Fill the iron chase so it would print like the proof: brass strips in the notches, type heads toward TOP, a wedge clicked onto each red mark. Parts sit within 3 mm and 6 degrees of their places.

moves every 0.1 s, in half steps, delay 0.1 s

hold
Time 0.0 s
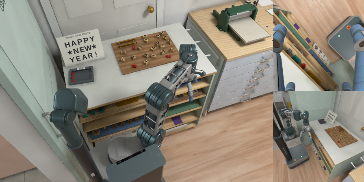C552 R545749456500600500410500457160t500407658i593500658m500593658r407500658e508693398

Ri503500499r497500499
Ri511500495r489500495
Ri518500490r482500490
Ri521500487r479500487
hold
Ri512500491r488500491
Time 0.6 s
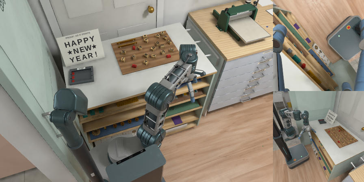C552 R545749456500600500410500457160t500407658i614500646m500593658r386500646e508693398

Ri509500493r491500493
hold
Ri504500496r496500496
R500494500e500494500
R500482500i501500499r499500499e500482500
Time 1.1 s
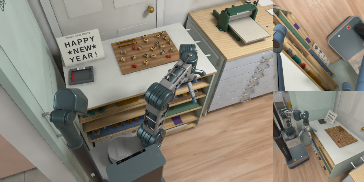C552 R545749456500600500410500457160t500407658i623500638m500593658r377500638e508693398

R500464500e497466501
R500450500e492456503
R500442500e487450504
R500446500e492452503
R499448502e497454501
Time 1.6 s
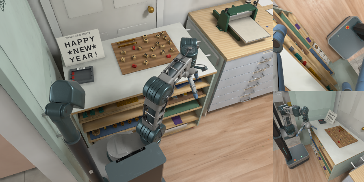C552 R545737456501600500410500457160t500407658i624500638m500593658r376500638e506681398

R500456500e507456499
R500470500e518464496
hold
hold
hold
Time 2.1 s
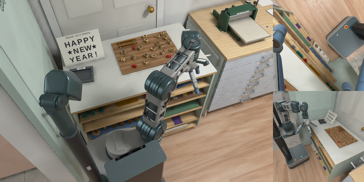C552 R545730455500600500410500457160t500407658i624500638m500593658r376500638e508674398

hold
hold
R484500505500496500500
R463500515500490500500
R433502527500480500500e502502496
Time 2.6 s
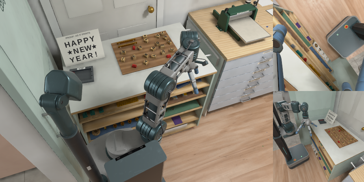C552 R542731457500600500411500454160t500407658i624500638m500593658r376500638e507674397

R409506534500472500500e507506499
R392510540500466500500
R381516545500464500500
R377520548501464503500
R379522544501464503500
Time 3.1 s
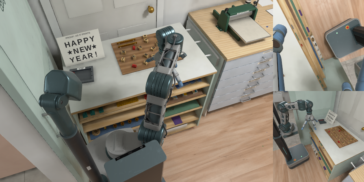C552 R514733468501600500429501430160t500407658i624500638m500593658r376500638e507677402

R380524547501464503500
R380526547499464502500
R380524547499464502500
R380524547501464503500
R381522545502464501500
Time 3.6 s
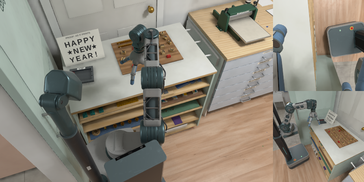C552 R482739480500600499455500411160t500407658i624500638m500593658r376500638e499683417

R381520545502464501500
R381518545500464500500
R381518545499464502500
R383514546501466503500
R388510544502466501500
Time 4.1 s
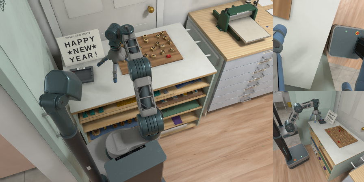C552 R450744492500600499487499401160t500407658i624500638m500593658r376500638e485687436

R402506538502470501500
R420504529502476501500
R445500519502484501500
R467498512502490501500
R486498506
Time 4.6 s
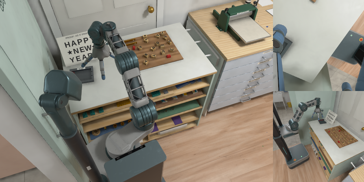C552 R432745499500600500507500400160t500407658i624500638m500593658r376500638e472688446

hold
hold
hold
hold
R500500500 B500500499
B500500496
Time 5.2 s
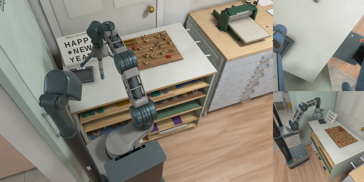C552 R431745499500600500507500400160t500407658i624500638m500593658r376500638e472689446

B500500491
B500500485
B500500480
B500500476
R502500501 B500500472
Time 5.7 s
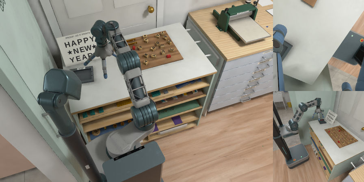C552 R439745501500600500501500400160t500407658i624500638m500593658r376500638e477689446

B500500468
B500500464
B500500459
B500500455
B500500451
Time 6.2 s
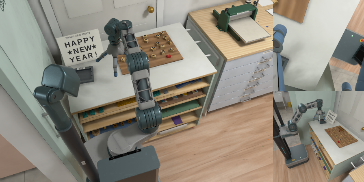C552 R459745503500600500486500401160t500407658i624500638m500593658r376500638e488689443

B500500448
B500500444
B500500440
R503500499 B500500437
B500500434
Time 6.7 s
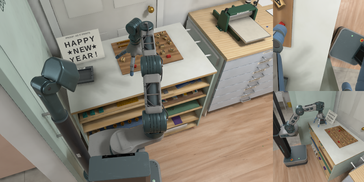C552 R489745501500600500465500406160t500407658i624500638m500593658r376500638e505689436

B500500431
B500500428
B500500426
B500500423
B500500421
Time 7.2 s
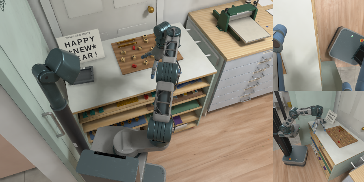C552 R526745489500600500440500420160t500407658i624500638m500593658r376500638e522689423

B500500419
B500500418
B500500416
B500500415
B500500414
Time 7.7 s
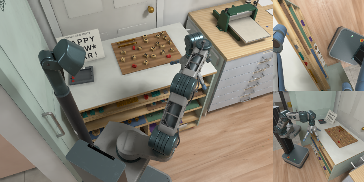C552 R561745464500600500418500442160t500407658i624500638m500593658r376500638e537689402

B500500414
B500500414
B500500414
B500500414
B500500414
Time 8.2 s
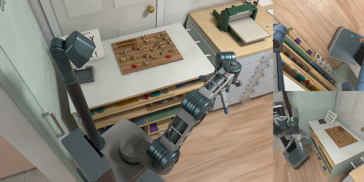C552 R587745428500600500404500472160t500407658i624500638m500593658r376500638e544689377

B500500415
B500500417
B500500418
B500500419
B500500421
